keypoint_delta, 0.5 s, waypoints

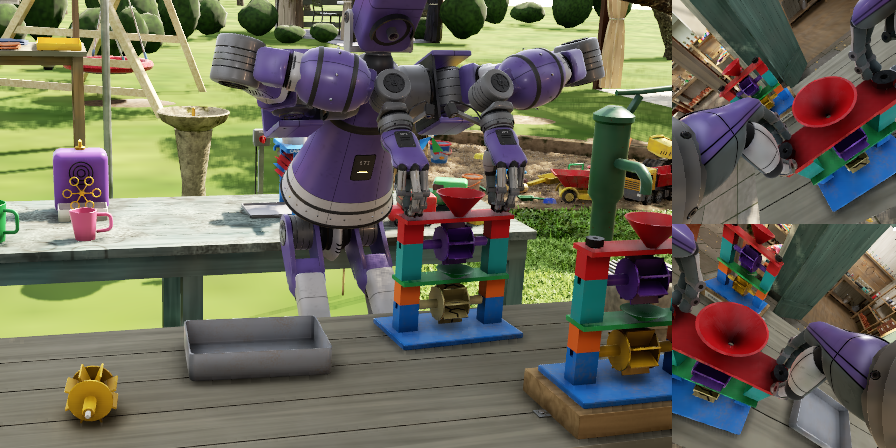R 153 412 1718, 1 100 0, 27 0 -96, 32, tips 15 23 125, 24 68 126, 7 71 125, -10 40 66. L 321 412 1778, 0 100 0, -25 0 97, 33, tips 15 -22 124, 24 -70 126, 6 -71 125, -10 -40 66. Base. Camera 665, 1 25 97, 100 -4 0

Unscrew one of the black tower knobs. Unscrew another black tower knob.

R501500500522500477475500525t500506500i500493499m500492500r500500500 L501500501526500480471499516t500493500i500511500m500510500r500500500 B500500500
